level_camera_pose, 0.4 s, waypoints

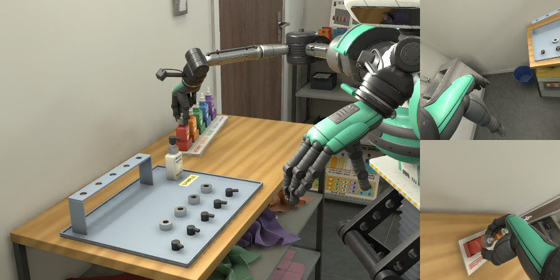R -101 528 1637, 1 100 1, -39 -1 92, 31, tips 15 23 124, 24 69 125, 7 69 126, -10 42 56, -22 41 51. L 165 362 766, 0 100 0, 99 0 15, 96, tips 15 12 123, 21 -106 124, 4 -106 125, -13 -107 122, -28 -104 102. Base. Camera 636, -1 34 94, 100 3 0
R475632659501600501461499592031t500500500i500500500m500500500r500500500l500500500 L541590441500600500599500515096t500500500i500500500m500500500r500500500l500500500 B500500500

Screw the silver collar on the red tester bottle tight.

R475632659500600500405500530038t500497500i500503500m500504500r500499506l500498505
